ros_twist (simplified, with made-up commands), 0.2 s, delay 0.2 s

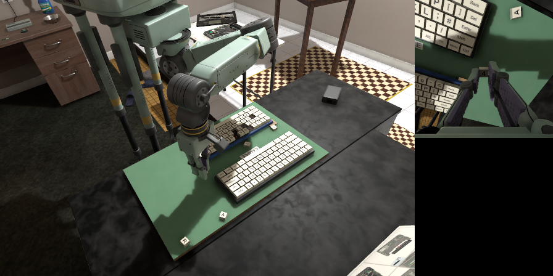R 606 -312 80, 1 0 -100, 7 -100 0, 16. Base. Camera 950 -620 635, -51 51 -69, 77 63 -10

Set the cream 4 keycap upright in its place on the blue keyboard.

twist: {linear: {x: -0.012, y: 0.260, z: -0.003}, angular: {x: 0.02, y: -0.04, z: -0.40}}
gripper: {position: 0.010}
cmd_vel: {linear: {x: 0.000, y: 0.000}, angular: {z: 0.00}}
